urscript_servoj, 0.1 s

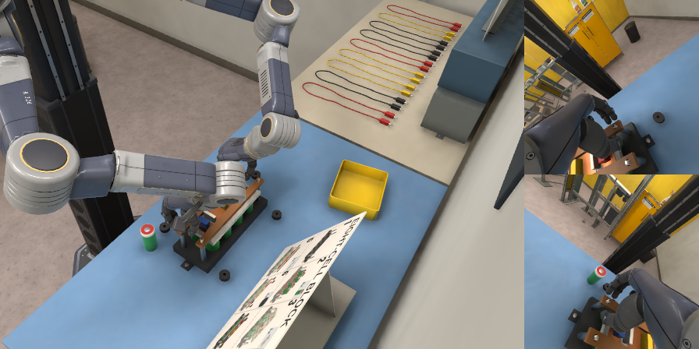R joints 20 75 -109 66 111 -92 -134, 402 -117 98, 0 0 -100, -100 2 0, 31, tips 15 24 124, 23 70 125, 6 70 125, -10 40 66, -21 39 59. L joints 16 72 -103 63 106 -96 -133, 404 92 98, 0 0 -100, 100 -1 0, 31, tips 15 -23 124, 23 -69 125, 6 -70 126, -10 -41 66, -22 -39 60. Torso joints 722. Base. Camera 829 -519 889, -34 59 -73, 83 55 5
servoj([0.3487, 1.3103, -1.8986, 1.1494, 1.9326, -1.6091, -2.3455]) # right
rq_move(174) # right
set_thumb([0.015, 0.024, 0.124]) # right
set_index([0.023, 0.070, 0.125]) # right
set_middle([0.006, 0.070, 0.125]) # right
set_ring([-0.010, 0.040, 0.066]) # right
set_little([-0.021, 0.039, 0.059]) # right
servoj([0.2859, 1.2479, -1.7901, 1.1033, 1.8476, -1.6693, -2.3166]) # left
rq_move(172) # left
set_thumb([0.015, -0.023, 0.124]) # left
set_index([0.023, -0.069, 0.125]) # left
set_middle([0.006, -0.070, 0.126]) # left
set_ring([-0.010, -0.041, 0.066]) # left
set_little([-0.022, -0.039, 0.060]) # left
set_torso([0.722])
set_base([0.000, 0.000, 0.0000])

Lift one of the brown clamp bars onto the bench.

rq_move(195) # right
set_thumb([0.015, 0.028, 0.124]) # right
set_index([0.023, 0.065, 0.125]) # right
set_middle([0.006, 0.066, 0.125]) # right
set_ring([-0.010, 0.040, 0.065]) # right
rq_move(197) # left
set_thumb([0.015, -0.028, 0.124]) # left
set_index([0.023, -0.064, 0.125]) # left
set_middle([0.006, -0.064, 0.126]) # left
set_little([-0.022, -0.040, 0.059]) # left
set_base([0.000, 0.000, -0.0002])
